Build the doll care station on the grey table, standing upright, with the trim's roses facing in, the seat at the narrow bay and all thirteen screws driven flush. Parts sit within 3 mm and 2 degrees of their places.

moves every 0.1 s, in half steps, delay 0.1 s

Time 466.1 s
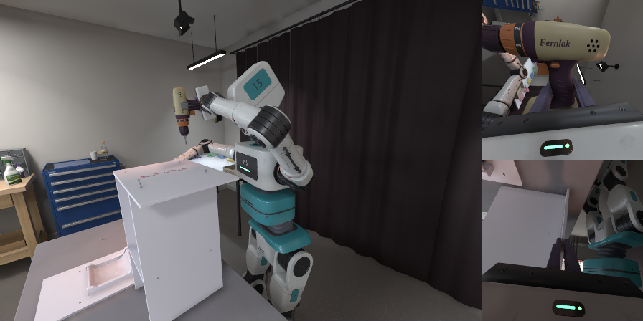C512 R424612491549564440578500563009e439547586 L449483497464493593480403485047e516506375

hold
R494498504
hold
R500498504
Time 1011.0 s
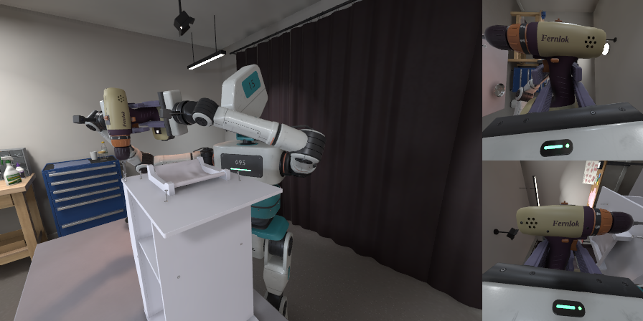C512 R425498407588498452506600507060e378552492 L413495423410499543494401485047e544522391

R493534488507500499530 L495514491
hold
hold
hold
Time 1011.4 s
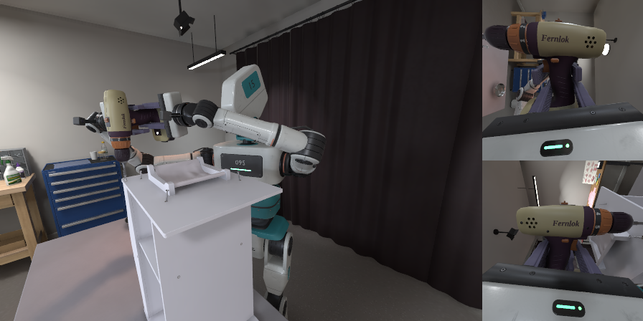C512 R425500407588499452506600508071e378553492 L413496423410499543494402484047e544523391

L497510497
hold
hold
hold
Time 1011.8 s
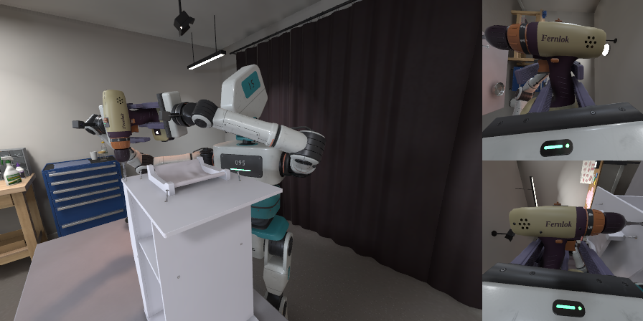C512 R424502407588499452506599509091e378554492 L413496422410499544493402483047e544523391

hold
hold
hold
hold
hold
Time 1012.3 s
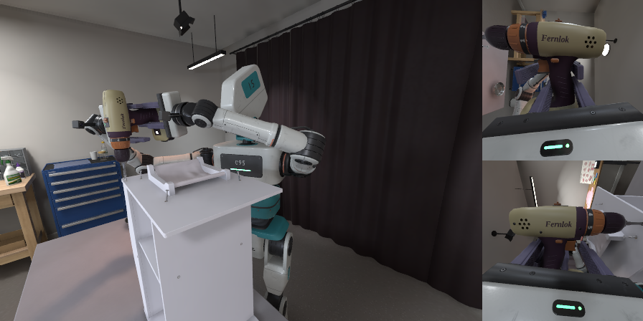C512 R424502407588499452506599509091e378554492 L413496422410499544493402483047e544523391

hold
hold
hold
hold
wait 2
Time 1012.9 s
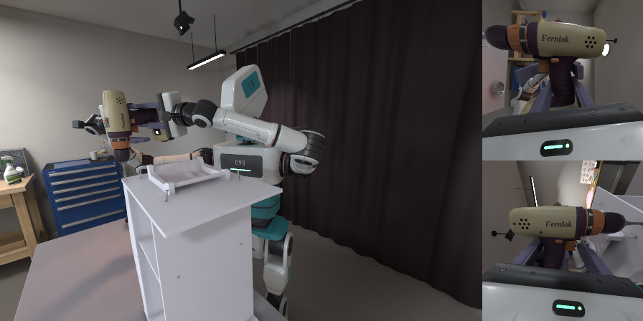C512 R424502407588499452506599509091e378554492 L413496422410499544493402483047e544523391

hold
hold
hold
hold
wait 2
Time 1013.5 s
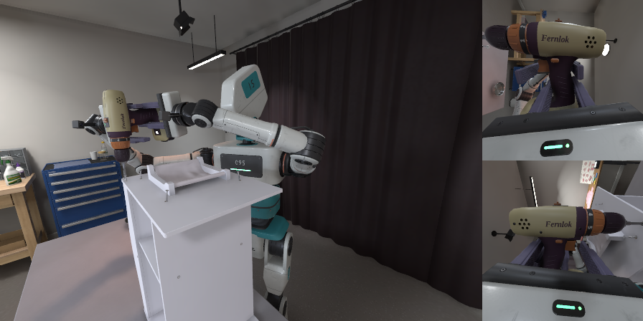C512 R424502407588499452506599509091e378554492 L413496422410499544493402483047e544523391

hold
hold
hold
hold
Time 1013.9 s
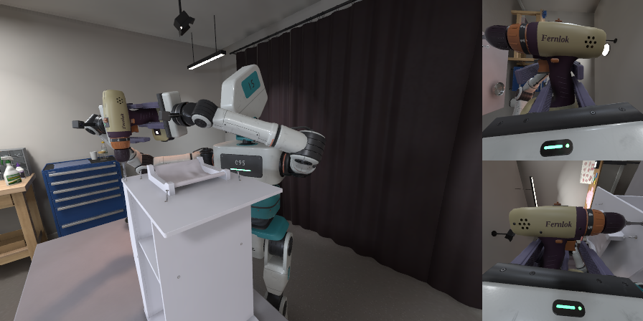C512 R424502407588499452506599509091e378554492 L413496422410499544493402483047e544523391

hold
hold
hold
hold
hold
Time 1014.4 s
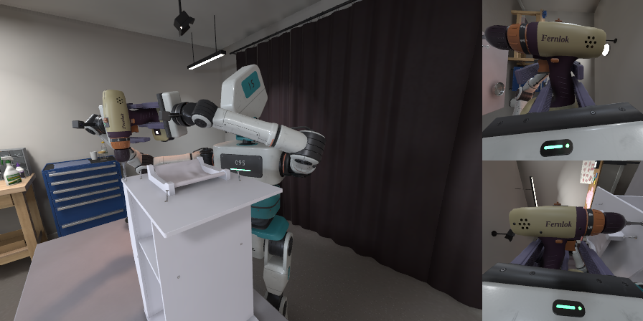C512 R424502407588499452506599509091e378554492 L413496422410499544493402483047e544523391

hold
hold
R496472495498500501500 L497480497500500497500
R496444495496500501500 L499452496499500498500
R507428499496500501500 L509422495
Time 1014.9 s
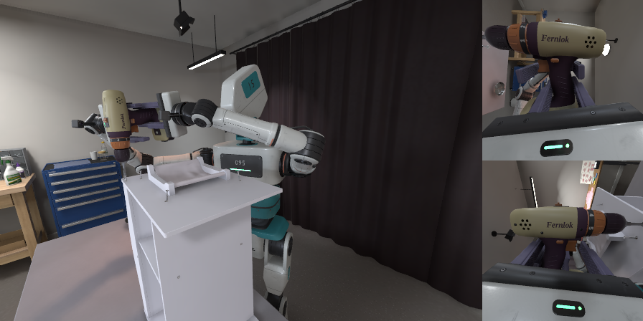C512 R424500406588499452506599509090e378552491 L413496422410500544491402483047e544522392

R523430502496500501500 L525418503495500504500
R552454501494500499500 L555446504497500505500
R579484495 L581476496
R595498490 L596492489
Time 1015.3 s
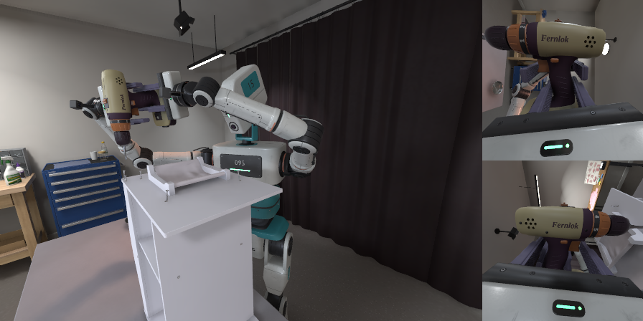C512 R428486406588498452505600505090e380545486 L418483422410500544492402484047e546515395

R599500492 L600490490500500503500
R596500494500500500500 L598492497
R593500497 L594494498501500502500
R593500494503500500500 L594494495
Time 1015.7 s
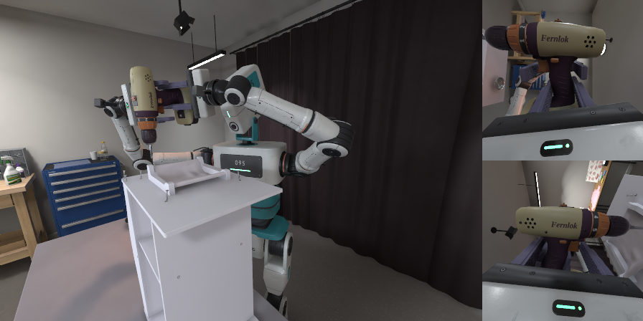C512 R452486403588498452505600505090e382545483 L441482419410499543493402483047e571518392

R595500493 L596494494e583520510
R596500494 L597492493e581522514
R594500495 L596494494e575526516
R593498494501502502500 L594494495500502503500e572528519
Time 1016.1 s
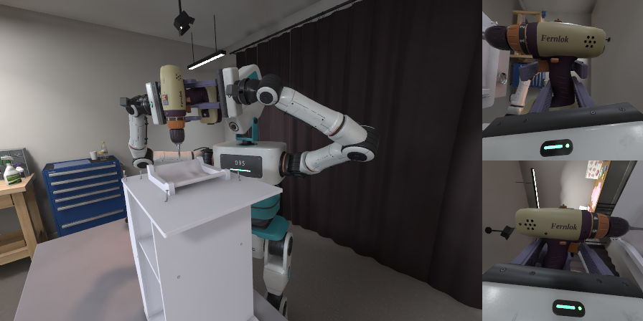C512 R470486402588499452505600507090e384542479 L459482418410499543493402482047e585522394

R593500494 L593494494
R593500494 L595492493501500502500
R593500494502500499500 L593494494
R591500495 L591494495
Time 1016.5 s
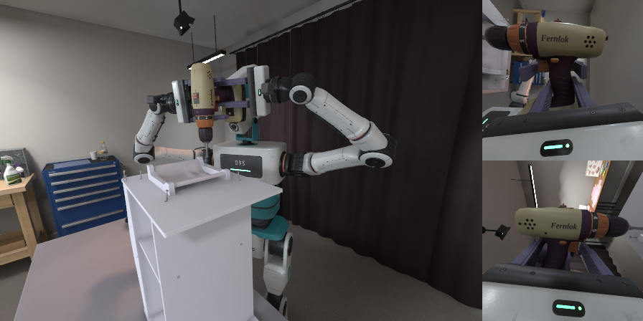C512 R493486400587500451505600507090e391532471 L483482416410498543493402481047e603530400

R586502497501500502500 L587498496
R563514498 L564510497
R537526498 L538524500500502503500
R514536499 L513534500
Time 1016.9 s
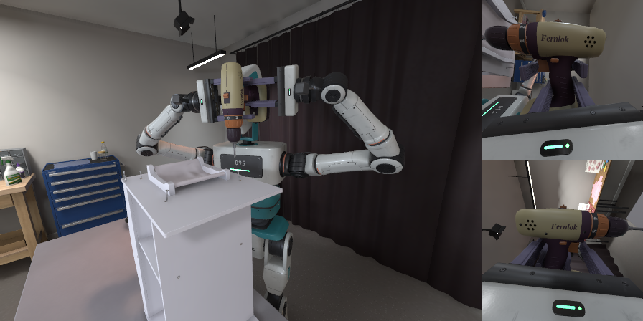C512 R510489399587501452504600509090e396526468 L500484415410497543494402481047e613537406

R501536502 L500534500500500500500
R498524501 L497518500
hold
hold
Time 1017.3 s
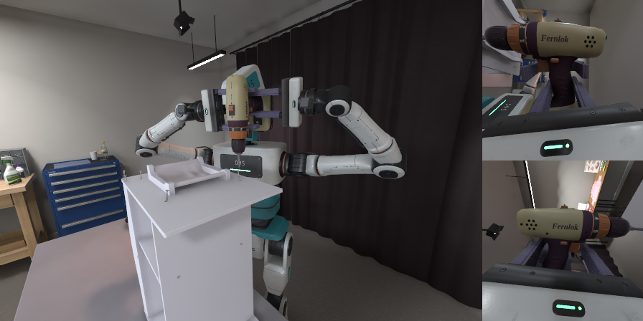C512 R510495398587500451504600508090e395528468 L500490414410497544494402480047e615539407

hold
L500496503
hold
hold
L501494502
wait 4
R498500501
L498494501
hold
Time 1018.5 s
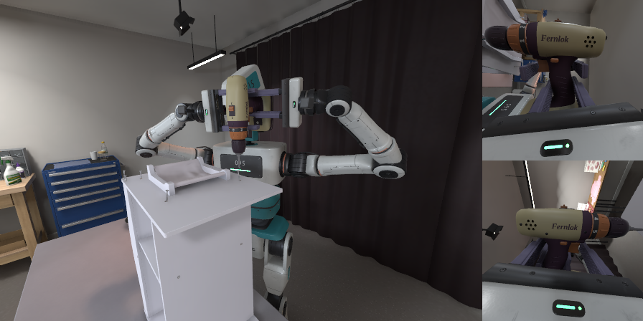C512 R510495398587500451504600508090e395528468 L500490414410497544493402480047e615539407

hold
hold
R495502504 L497498505
R491506508502500499500 L492502506
R494508508 L494502505
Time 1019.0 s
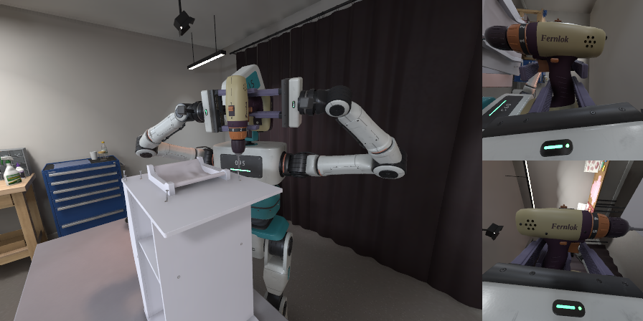C512 R510495398587500451504600508090e394528468 L500490415410497544493402480047e615539407

R497508505 L497502503
R500508503502502499500 L501502502
R500506503 L501502502
R501504504 L501500502
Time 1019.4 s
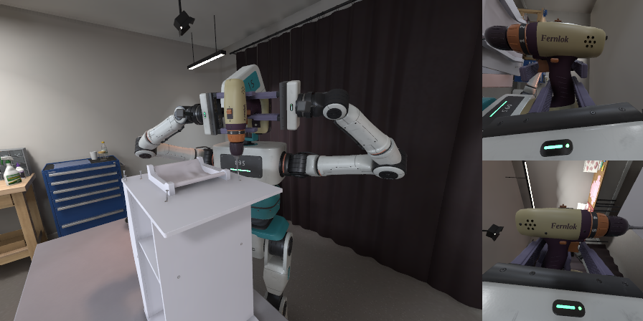C512 R509497399587500451505599510090e393529470 L499492415410497544493402480047e615540407

R500504503
R500502500 L501498502
hold
R502500499 L503494500501500502500
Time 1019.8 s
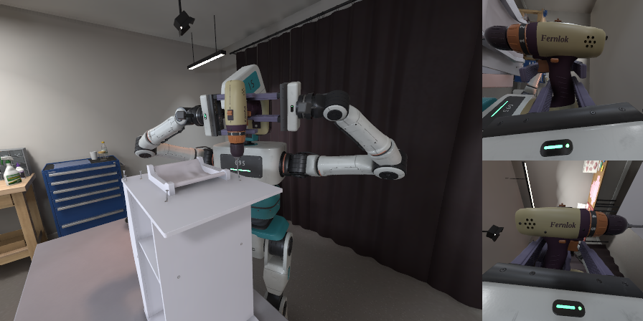C512 R509498399587500451506599510090e393529470 L499493415410497544493402480047e615540407

R504500499 L503494497
R506500498 L505494496
R506498498 L506496498
R504498499 L504496499
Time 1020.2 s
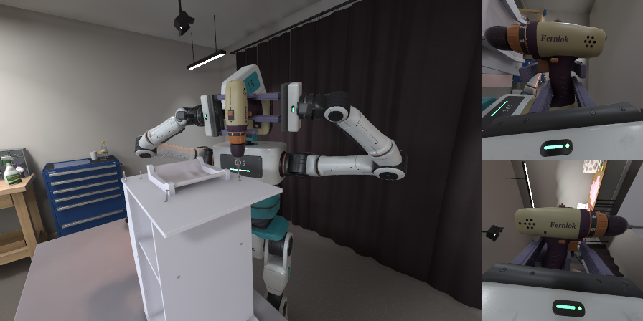C512 R510498399587500451505599510090e393528470 L500493414410496544494402480047e616541408

R503498500 L503496500499500498500
hold
hold
R501500502
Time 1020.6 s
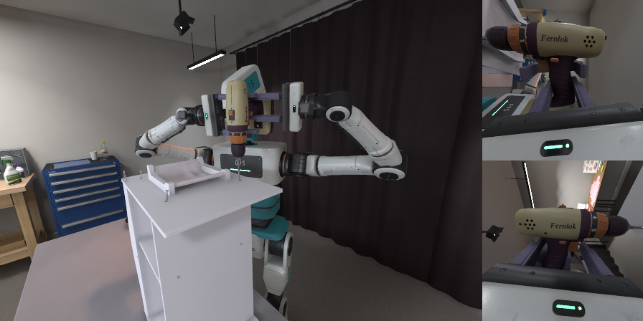C512 R510498398587500451505599510090e394528469 L500493414410497544494402480047e616541408

hold
hold
hold
hold
hold
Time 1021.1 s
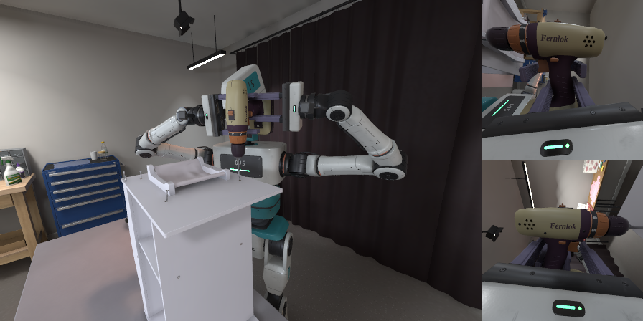C512 R510498398587500451505599510090e394528469 L500493414410497544494402480047e616541408

L500496500
R502498499 L502496499
hold
R502500499 L502496499
hold
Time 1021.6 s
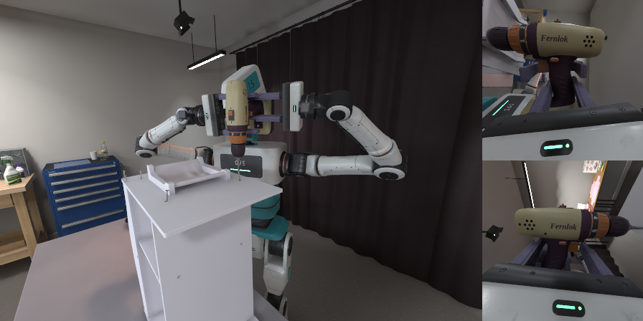C512 R511498398587500451505599510090e394528469 L501493414410497544494402480047e616541408

hold
R500502500502500499500 L500498500
R501504502502500499460 L500500500
R500502503502500499460 L500500500502500499500
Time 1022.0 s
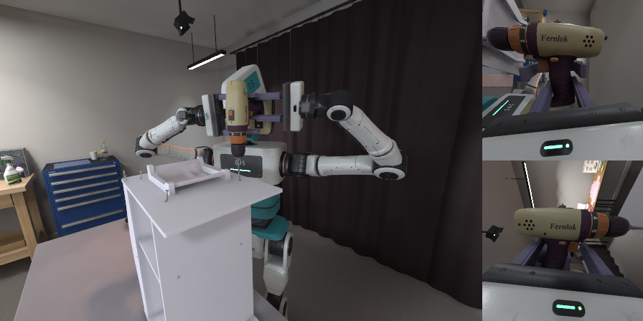C512 R511498398587500451506599510090e394528469 L501493414410497544494402480047e616541408

R498500501500500500460
R500502500500500500500 L498502501
R500504500 L500504500
R500516497503500500460 L499508498
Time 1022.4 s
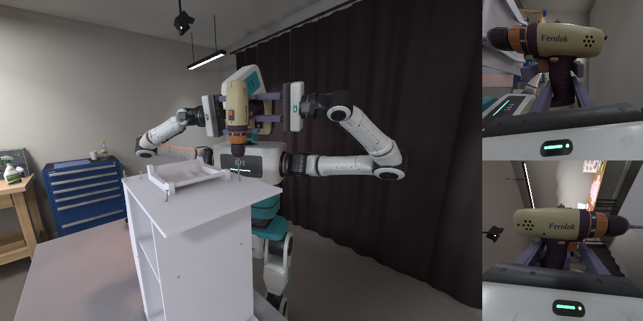C512 R511496399587498451507599509066e394528469 L501493414410497544494402481047e616541408

R495526491507500499490 L498510491504500499500
R496528495509500498490 L502508496
R496530493509500498490 L502514493
R496530493510500497490 L502512493
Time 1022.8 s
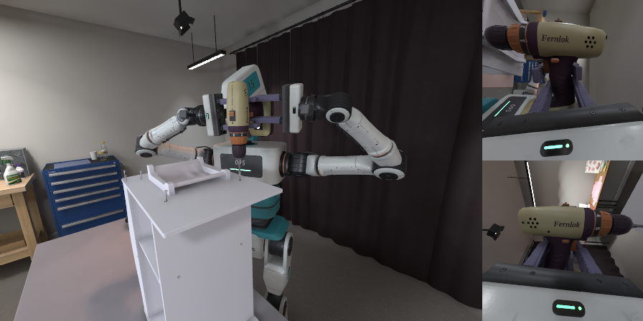C512 R511497399587499451506600508061e394528469 L501494414410496544494402481047e616542408

R495530491512500498490 L501512492506500495500
R495530491 L501514492
R495532491 L502514493
R495532491 L502514493
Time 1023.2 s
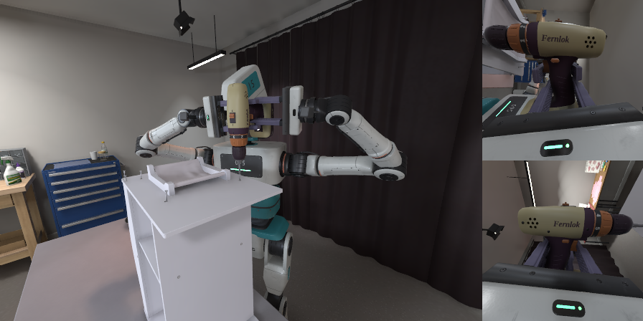C512 R511499399587499451506600508061e394528469 L501495414410496544495402481047e617542409

R494530489 L501512492
R494530489 L501512492
R495530491 L501512492
R495530491 L502512493
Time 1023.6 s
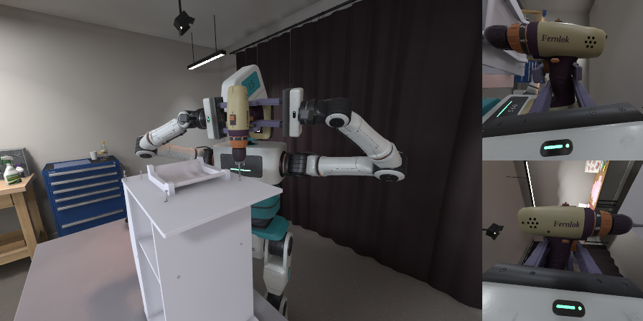C512 R511500399587499451506600508061e393529469 L501497414410496544495402481047e617543409

R495530491 L502512493
R495530491 L502512493
R495528491 L502512493
R495528491 L502510493
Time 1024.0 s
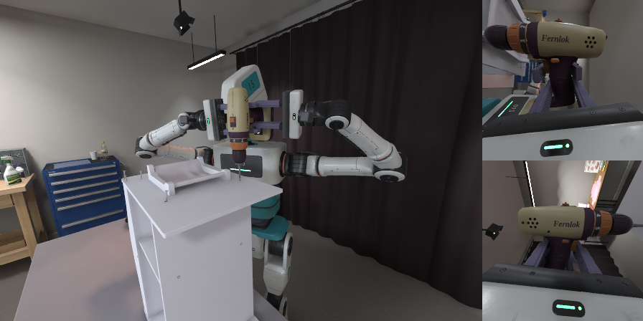C512 R511501399587499451506600508061e393530469 L500498414410496543495402481047e618544409

R495528491 L502510493
R496528493 L503510495
R496528493 L503510495
R496528493 L503510495
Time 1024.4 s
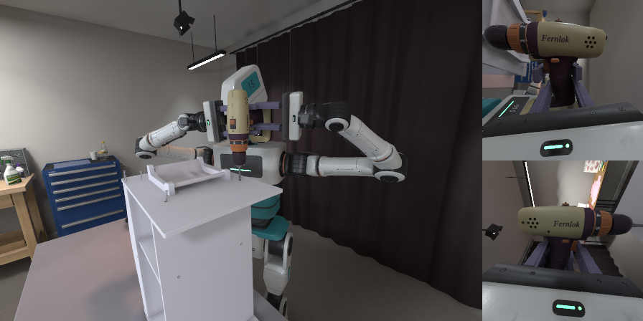C512 R511502399587499451506599508061e393530469 L500499414410496543495402480047e618544410

R496526493 L503510495
R496526493
hold
hold
